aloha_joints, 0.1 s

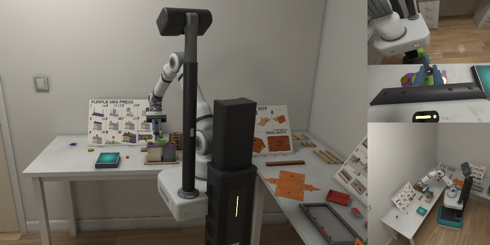R joints -10 31 104 18 92 16, 412 133 175, -74 18 -65, 24 97 0, 20. Torso joints 443. Base. Camera -1053 567 711, 88 -36 -30, -37 -93 1
[-0.175, 0.542, 1.823, 0.315, 1.601, 0.282, 0.18, 0.443, 0.000, 0.000, 0.000]

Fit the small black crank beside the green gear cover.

[-0.189, 0.541, 1.844, 0.268, 1.591, 0.238, 0.00, 0.443, 0.000, 0.000, 0.000]
